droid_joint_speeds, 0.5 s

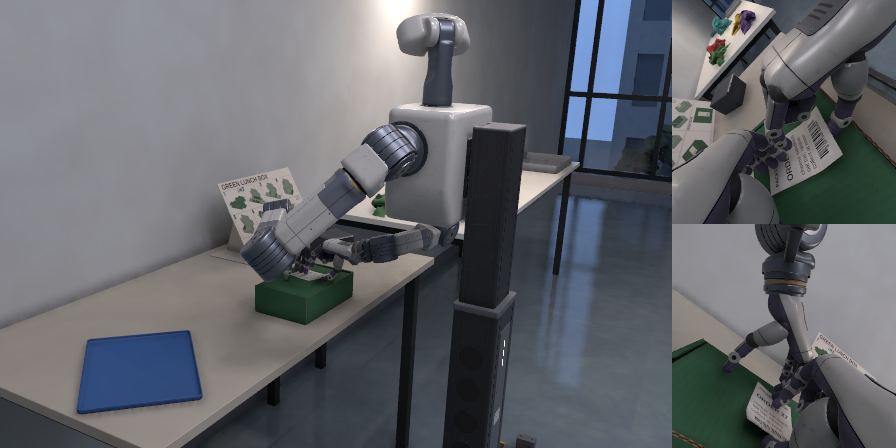R joints 14 24 -83 117 -56 -89 85, 381 -18 888, 58 -2 -82, 81 -4 58, 28, tips 16 15 123, 15 73 125, 6 44 72, -10 40 65, -22 40 58. L joints 40 31 -65 104 -118 62 148, 439 14 876, 9 4 -100, -2 100 4, 76, tips 15 -1 124, 21 -93 125, 4 -92 125, -12 -92 122, -28 -94 107. Torso joints 788. Base. Camera -540 1512 1509, 48 -84 -26, -86 -50 3

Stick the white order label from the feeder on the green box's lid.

[-0.01, 0.01, 0.00, 0.01, -0.01, 0.00, 0.00, 0.70, -0.001, 0.011, 0.003, 0.000, 0.000, 0.000, 0.000, -0.001, 0.002, 0.000, 0.000, 0.003, 0.000, -0.003, 0.003, 0.00, 0.00, 0.00, -0.01, 0.00, 0.00, 0.00, 0.19, 0.000, 0.000, 0.000, 0.000, 0.000, 0.000, -0.002, 0.001, -0.001, 0.000, 0.000, 0.000, 0.000, 0.000, 0.000, 0.000, 0.000, 0.000, 0.000]
